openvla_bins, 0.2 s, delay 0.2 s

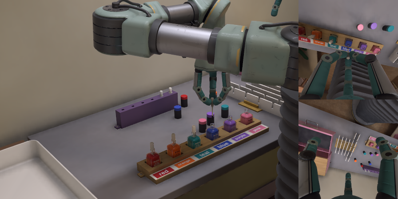R 434 -242 1247, 7 91 40, -91 22 -34, 142, tips 0 -82 147, 71 41 147, -71 41 147. L 166 -1 1156, 7 91 41, 17 -41 89, 6, tips 0 11 146, 10 -6 146, -9 -5 146. Base. Camera 616, -6 -91 -41

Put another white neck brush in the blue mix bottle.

128 128 128 128 128 128 255 128 128 128 128 128 128 128 128 128 128 129 128 128 128 128 0 128 128 128 128 128 128 128 128 128 128 128 128
